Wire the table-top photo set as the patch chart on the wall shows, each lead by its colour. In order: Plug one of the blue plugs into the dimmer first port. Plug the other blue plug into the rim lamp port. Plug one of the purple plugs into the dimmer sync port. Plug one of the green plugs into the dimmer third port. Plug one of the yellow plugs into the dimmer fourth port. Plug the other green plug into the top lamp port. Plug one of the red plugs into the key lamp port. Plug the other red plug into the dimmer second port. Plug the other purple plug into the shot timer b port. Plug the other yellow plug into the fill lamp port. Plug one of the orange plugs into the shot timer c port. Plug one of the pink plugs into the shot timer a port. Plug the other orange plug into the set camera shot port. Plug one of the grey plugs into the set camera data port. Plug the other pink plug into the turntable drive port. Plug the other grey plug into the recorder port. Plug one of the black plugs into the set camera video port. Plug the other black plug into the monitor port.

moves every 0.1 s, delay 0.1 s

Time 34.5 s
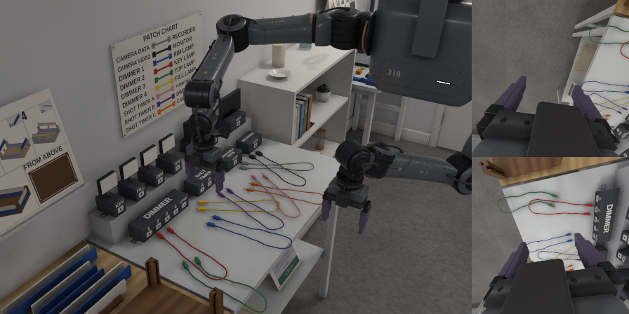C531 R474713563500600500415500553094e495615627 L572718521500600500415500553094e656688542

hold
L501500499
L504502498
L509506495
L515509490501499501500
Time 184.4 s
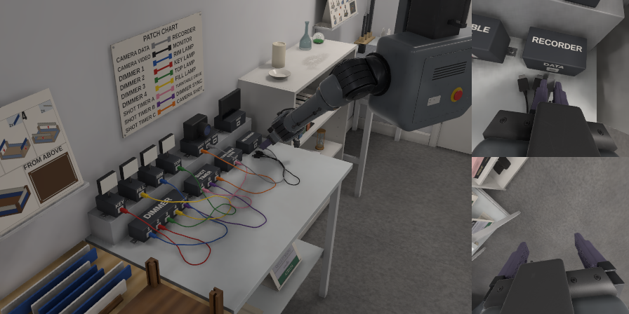C531 R699744773500600500588500547094e743647723 L527778739443575535552500585016e543701639

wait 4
L497500502
L493500504500501500500
L492500505
L491500505
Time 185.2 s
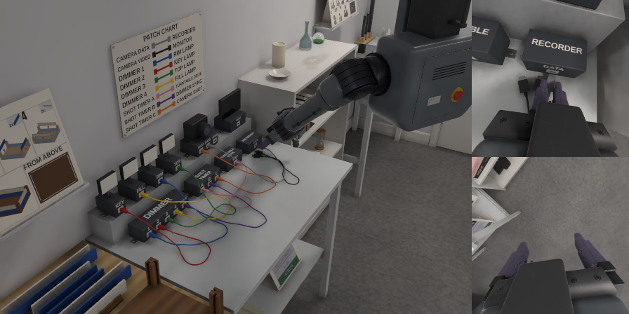C531 R699744773500600500588500547094e743647723 L526778740443575535553500585016e543700640

L491499504501499500500
L488498505
L484497506501499501500
L482497506501498502500
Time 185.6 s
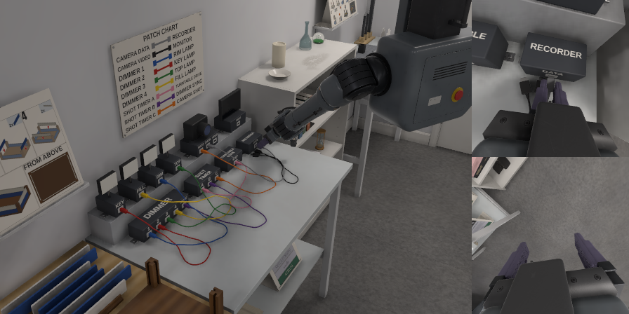C531 R699745772500600500588500547094e743647722 L524779742444575535553500585016e544700641

L485496505
L486496504
L490498503501500502500
L494499502
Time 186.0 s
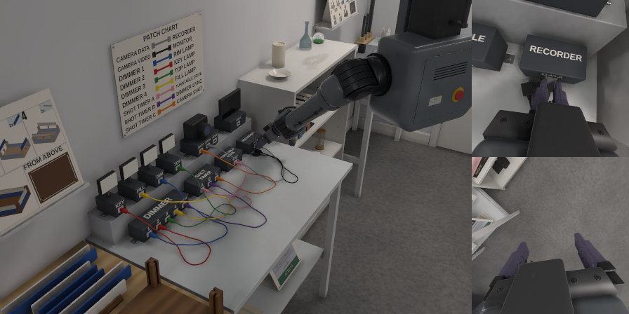C531 R700745772500600500588500547094e743647722 L523779742444576534552500585016e544699642

L495499501501500502500
hold
hold
L497499501
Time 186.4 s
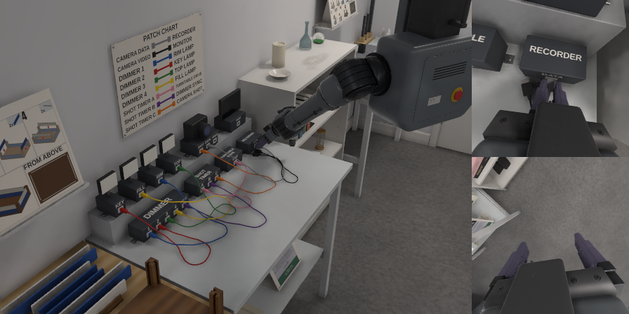C531 R699744773500600500588500547094e743647723 L523779742444575535553500585016e544700641

L498500500500500501513
L499500500
hold
hold
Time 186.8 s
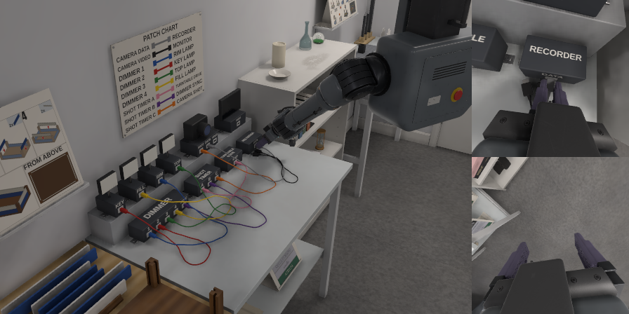C531 R699744773500600500588500547094e743647723 L523779742444575535553500585016e544700641

L501498500
L504491498
L506484494500499500484
L504483487500494499500
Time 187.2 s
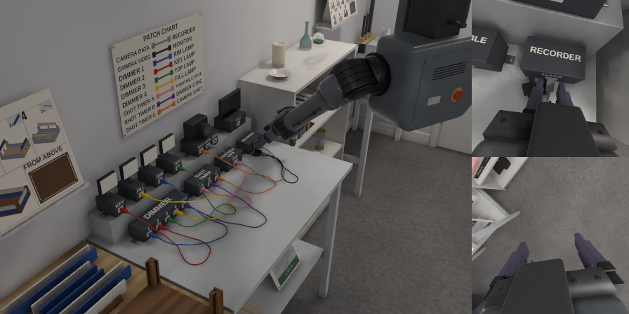C531 R699744773500600500588500547094e743647723 L524777742443575535553500585029e543700640

L502487482500489499500
L499495480499486499500
L496502481499486499500
L496511486500489499500
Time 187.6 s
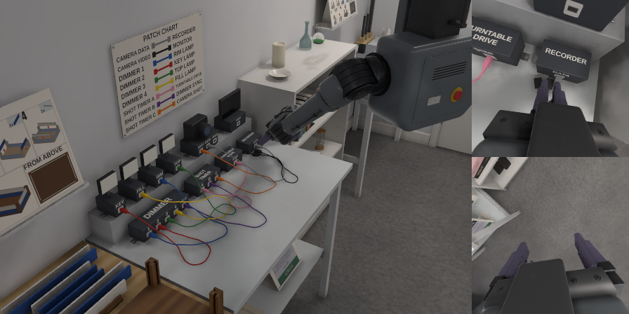C531 R699744773500600500588500547094e743647723 L524771735440576526540500592013e541702635

L497517491500493499500e505501505
L499519496e505500507
L499517500500499500500
L501515500
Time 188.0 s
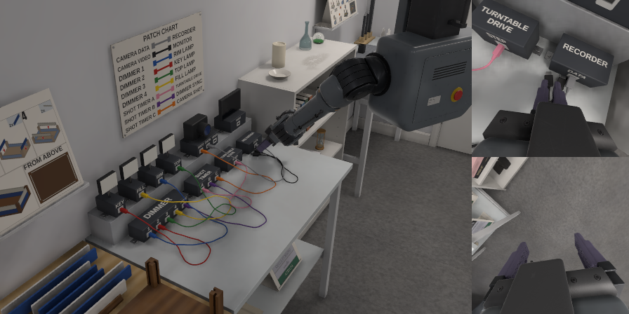C531 R699744773500600500588500547094e743647723 L523778730438576519529500596013e544703636

L501511500
L500506500
hold
hold
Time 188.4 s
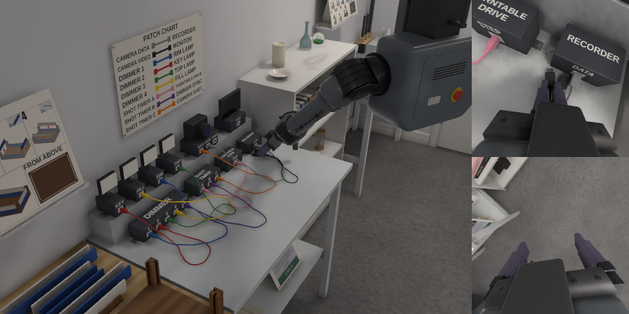C531 R699744773500600500588500547094e743647723 L523783730438576519529500596013e546703638

L500500500500500500487
hold
hold
hold
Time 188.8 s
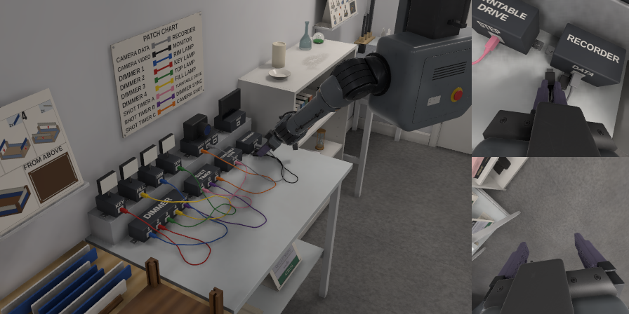C531 R699744773500600500588500547094e743647723 L523783730438576519529500596013e546703638

hold
hold
L500500497500499500500
L499500493500497500500
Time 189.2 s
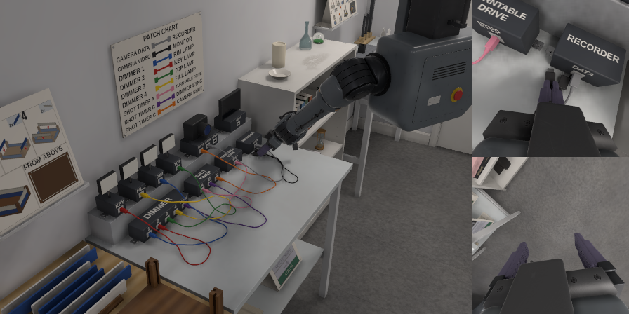C531 R699744773500600500588500547094e743647723 L523783730438576519529500596005e546703638

L498500489499495500500
L498500487499494500500
L498500488500494500500
L498499489500495500500
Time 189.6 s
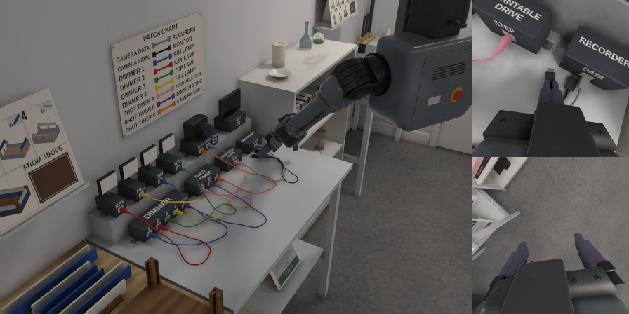C531 R699744773500600500588500547094e743647723 L523783725437577514522500598005e545704636

L498499491500496500530
L500500496
hold
hold
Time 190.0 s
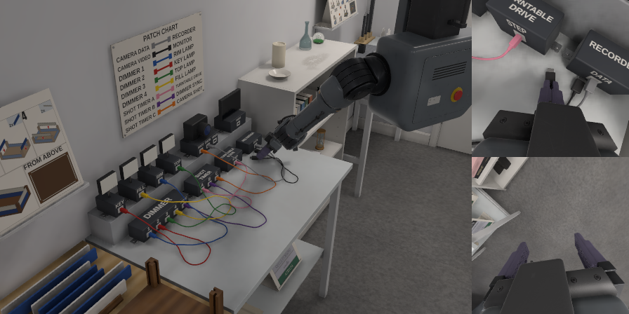C531 R699744773500600500588500547094e743647723 L522782723437577511517500599005e545705634

hold
hold
hold
hold
L499497500
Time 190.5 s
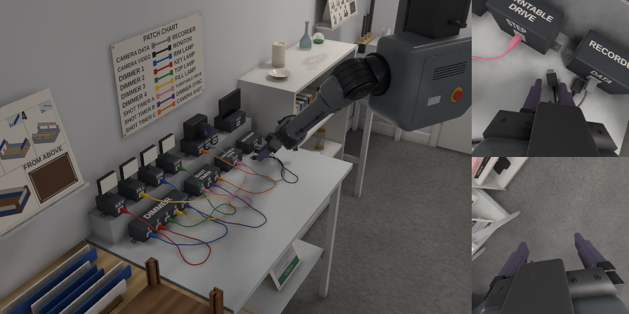C531 R699744773500600500588500547094e743647723 L522783723437577511517500599035e545705634

L497492500500499500500
L493492501500498500500
L490496502500498500500
L491499501500498500500
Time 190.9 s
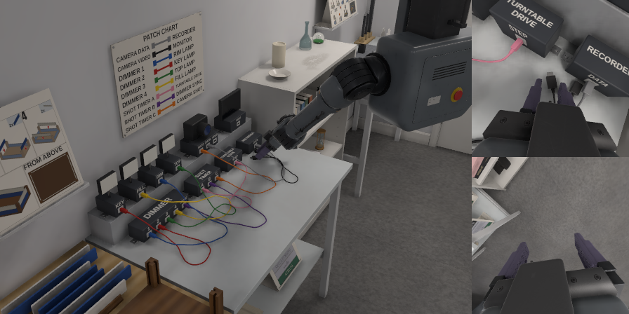C531 R699744773500600500588500547094e743647723 L521780723437577510516500599035e544705634

hold
L499500500
hold
hold
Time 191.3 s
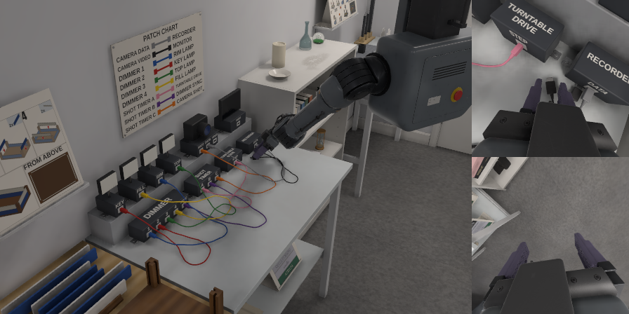C531 R699744773500600500588500547094e743647723 L518780723437577509514500599035e544705634

L500500501500496501500
L501500501500492501500
L503499502500488500500
L502499501500485500500
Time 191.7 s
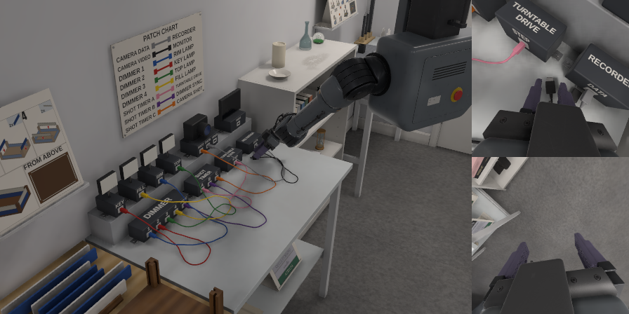C531 R699744773500600500588500547094e743647723 L518780723435576504506500600035e546704637

L503500501500486500500
L503501501500489500500
L501505500500493500500
L500510500
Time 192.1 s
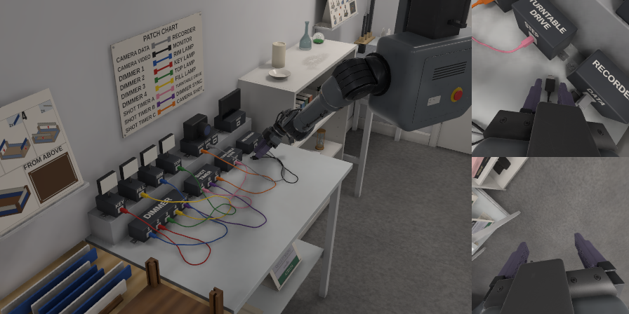C531 R699744773500600500588500547094e743647723 L520780724436576491487500599035e553703645

hold
L500502500
hold
L500500500500500500465
hold
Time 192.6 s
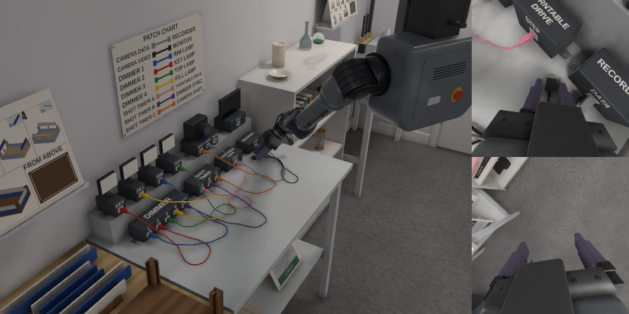C531 R699744773500600500588500547094e743647723 L519783724436576491485500599035e556702647

hold
hold
hold
hold
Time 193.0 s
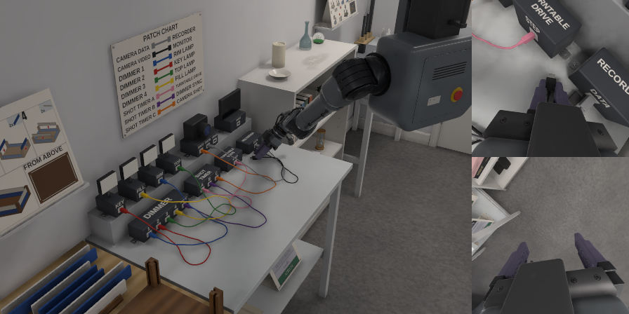C531 R699744773500600500588500547094e743647723 L520783724436576491485500599020e556702647

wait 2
L500490500
L500477500
L499465500
L499456499
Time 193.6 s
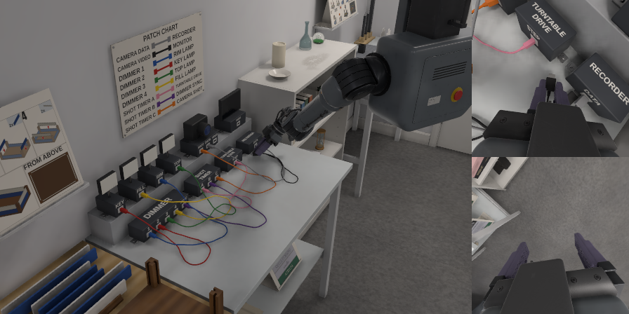C531 R699744773500600500588500547094e743647723 L520776724436577491486500599020e553703644

L499451499
L496452498499501500500
L487463493499507500500
L478475486500513501500
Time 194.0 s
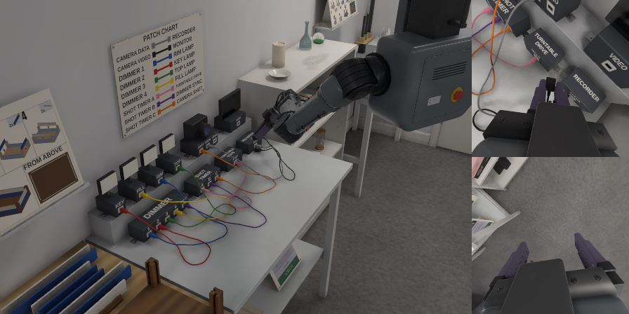C531 R699744773500600500588500547094e743647723 L518755723436577493488500599020e545702639

L473487480500517501500
L472495480500518501500
L472498481500518500500
L472497481500518500500
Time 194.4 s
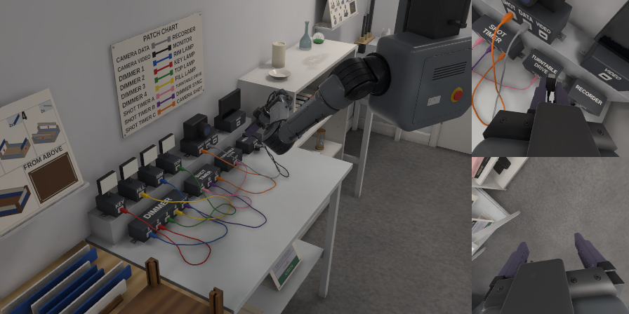C531 R699744773500600500588500547094e743647723 L507750715436576509514500599020e534704622

L472497480500518501500e487500460
L473497480500517501500e489498462
L472498482500517500500
L474501484500516500500
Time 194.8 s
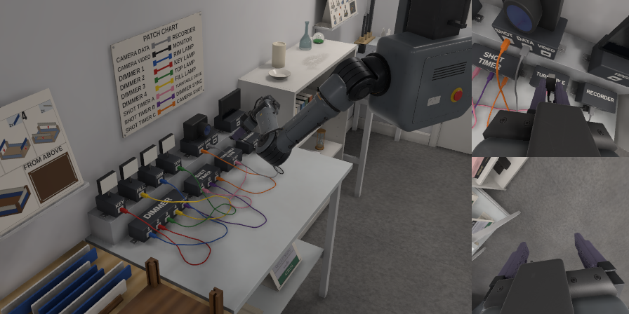C531 R699744773500600500588500547094e743647722 L495749706440576526540500592020e529704604

L478508492500511500500
L482513500500505500500
L486510505500502500500
L490505505
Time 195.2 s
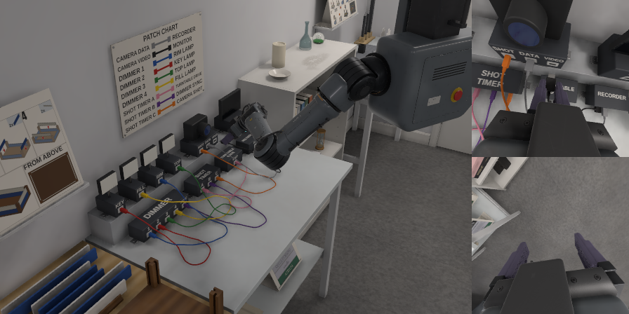C531 R699744773500600500588500547094e743647722 L485752704444576534552500585020e527703596

L495503503
hold
hold
hold
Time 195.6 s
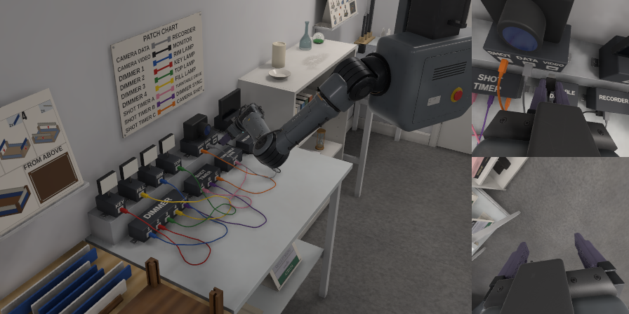C531 R699744773500600500588500547094e743647723 L484753705445576534553500585020e526702598

hold
L496500501
L493500503
L492500505
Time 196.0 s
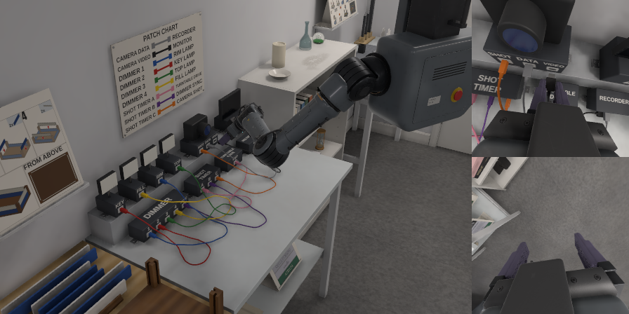C531 R699744773500600500588500547094e743647723 L482754705444576534553500585020e526702598

L492500505
L492499504501499500500
L490498504
L488496505501499501500
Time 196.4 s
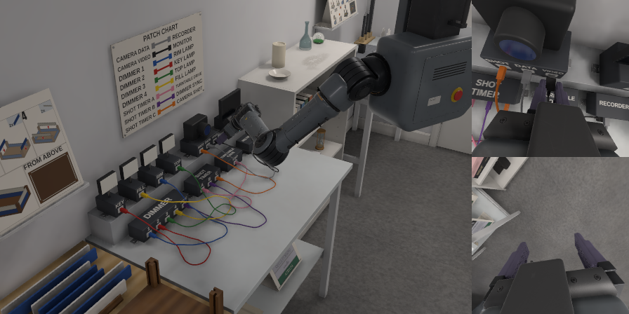C531 R699744773500600500588500547094e743647723 L480754707445576534552500585020e526702601

L487495506502499502500
L487495506
L491495503
L494497502501500502500
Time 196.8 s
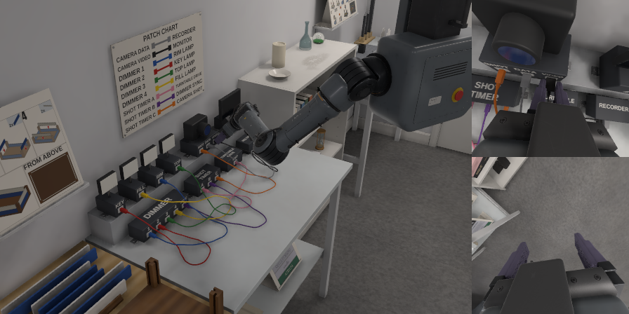C531 R699745772500600500588500547094e743647722 L478753708445576534552500585020e526701602

L497498501500500501500
L498499501
hold
hold
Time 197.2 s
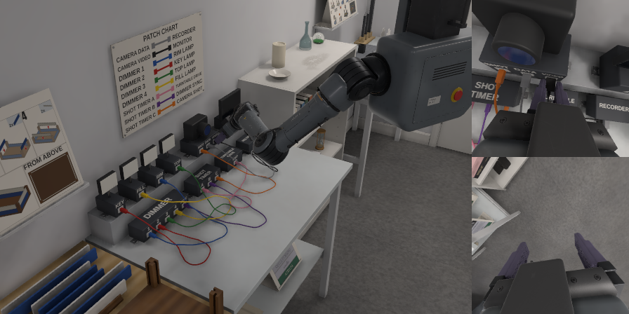C531 R699744773500600500588500547094e743647723 L478753708445576534552500585020e526702602

L498499500
L499499500500500501513
hold
hold
hold
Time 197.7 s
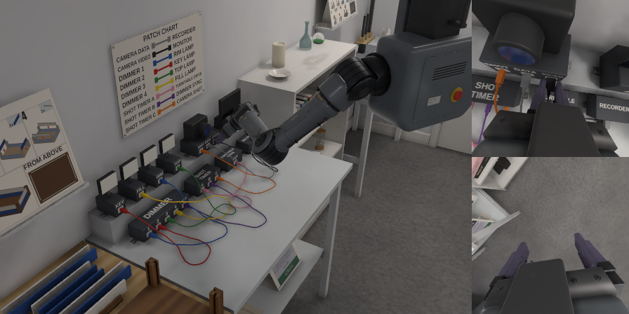C531 R699744773500600500588500547094e743647723 L478753708444576534552500585020e526701602

hold
hold
L502499499
L505491497
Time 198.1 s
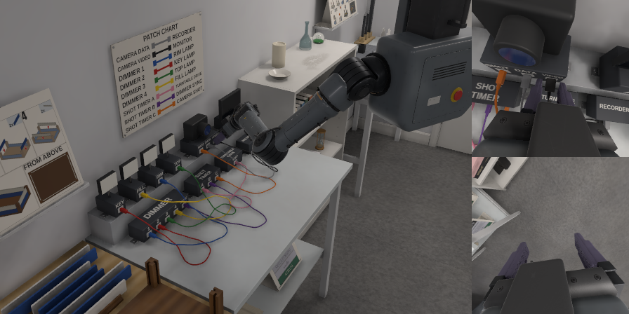C531 R699744773500600500588500547094e743647723 L478753708444576534552500585033e526701602

L512483497500500500481
L526484504e504504501
L539490514500500499500e506505510
L546496521
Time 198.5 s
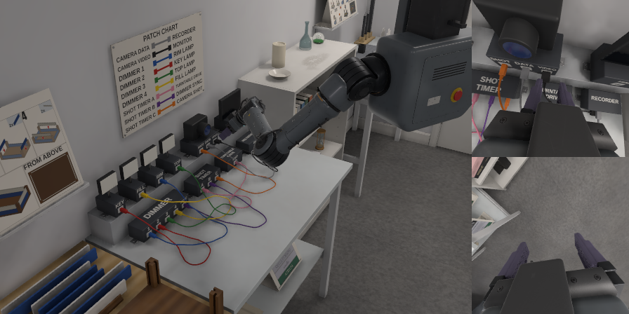C531 R699745773500600500588500547094e743647723 L487747708444576534552500585030e527702600

L547500523
L548503523
L547503523
L546507523499500499500
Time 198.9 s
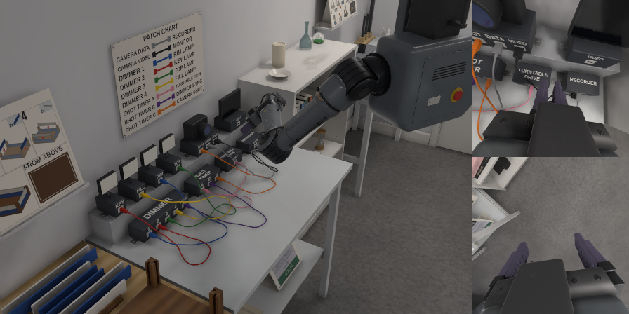C531 R699744773500600500588500547094e743647723 L505747717445576534552500585014e530704609

L544514521
L536526515
L523535508
L511531505
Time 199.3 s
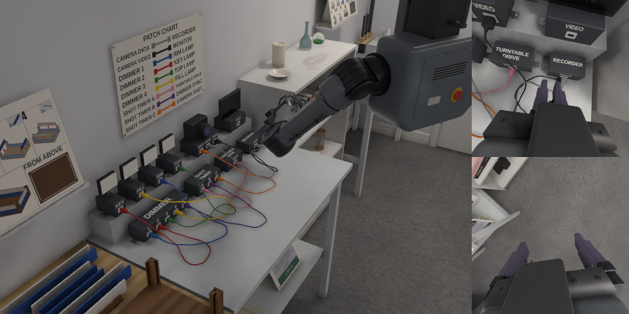C531 R699744773500600500588500547094e743647723 L525756727445577533552500585014e534705620

L503522504
L497514504
L494507504e498497505
L496503503e498497503
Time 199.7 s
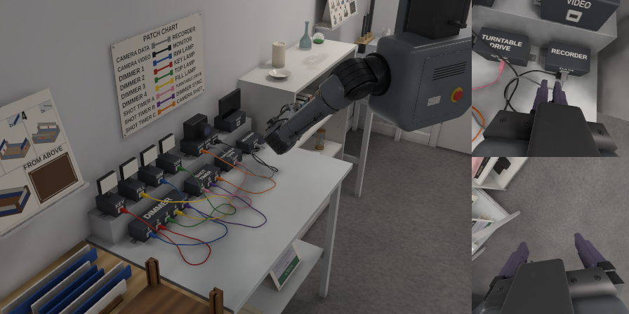C531 R699744773500600500588500547094e743647723 L526765728445577533552500585014e536704624

hold
hold
hold
hold
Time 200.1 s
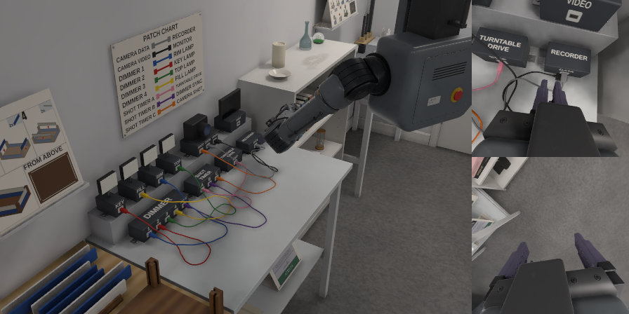C531 R699744773500600500588500547094e743647723 L525765729445577533552500585014e535704625

L503500491500497499503
L508501480499492498500
L512503468498487497500
L515503462498484496500
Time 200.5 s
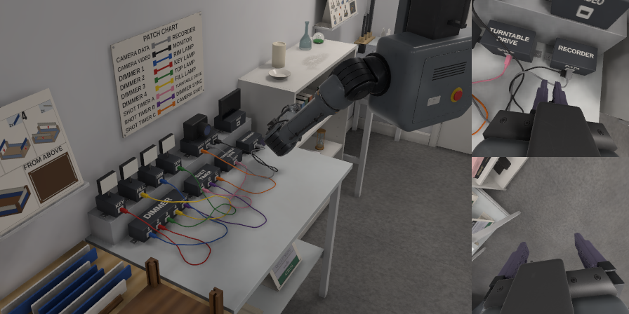C531 R699744773500600500588500547094e743647723 L527765725445578530548500588014e536705622

L516505460498484495500
L515510462499485496500
L510519474499489498500
L505527487499494499500
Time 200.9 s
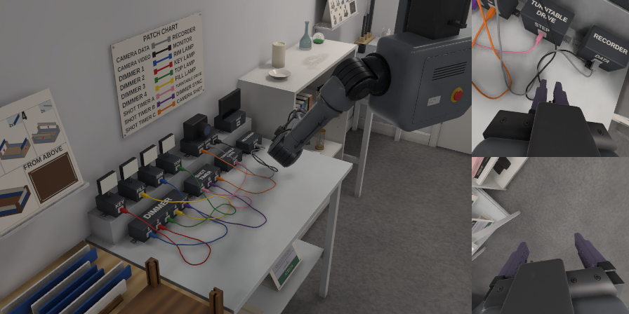C531 R699744773500600500588500547094e743647722 L534769706445582514524499597017e539710613

L502528496
L500524499
L500518500
L500513500
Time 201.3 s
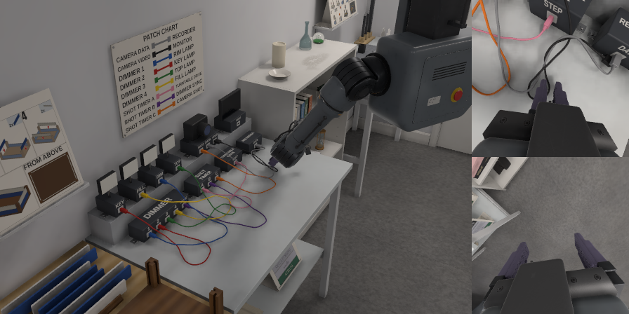C531 R699744773500600500588500547094e743647723 L535781704445583511520500598017e541711614

L500507500
hold
hold
L500500500500500500483
hold
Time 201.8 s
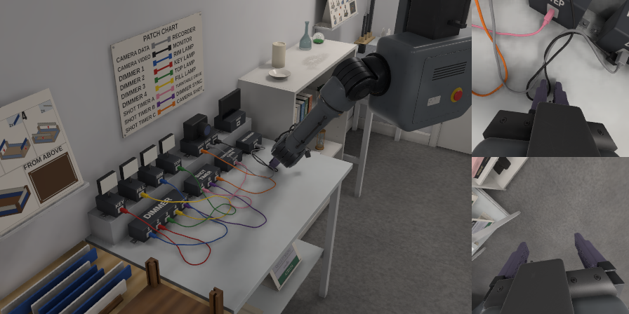C531 R699744773500600500588500547094e743647722 L535783704445583512521500598017e542712614

hold
hold
hold
hold
L501500500500502500500
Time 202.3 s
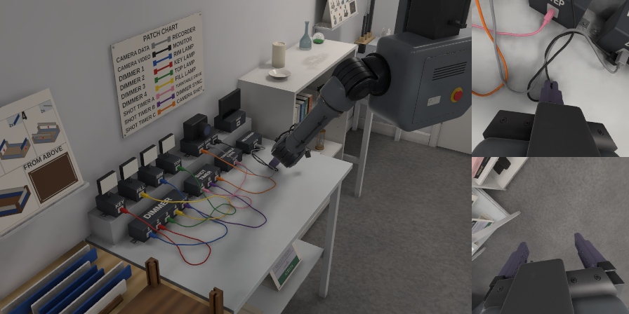C531 R699744773500600500588500547094e743647722 L535783704445583512521500598003e542712614

L503500500500505500500
L506500498500509500500
L508499498500512499500
L509500497500514499500
